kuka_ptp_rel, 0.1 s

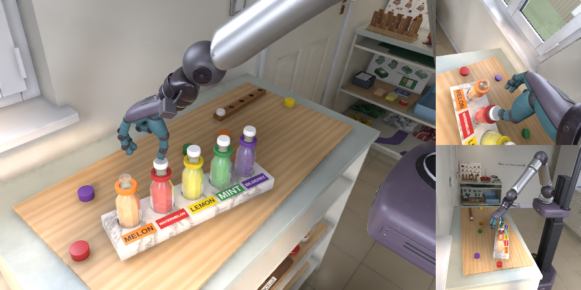R joints -32 38 -2 95 -8 10 12, 558 311 1037, 0 0 -100, 89 46 0, 50, tips 15 14 124, 24 79 125, 6 79 125, -10 40 65, -21 39 60. Torso joints 791. Base. Camera 86 649 1491, 51 -62 -60, -73 -68 7

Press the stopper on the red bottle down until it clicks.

PTP_REL {A1 -0.03, A2 0.43, A3 -0.07, A4 -0.04, A5 -0.03, A6 -0.36, A7 0.06}
GRIP(48.8)
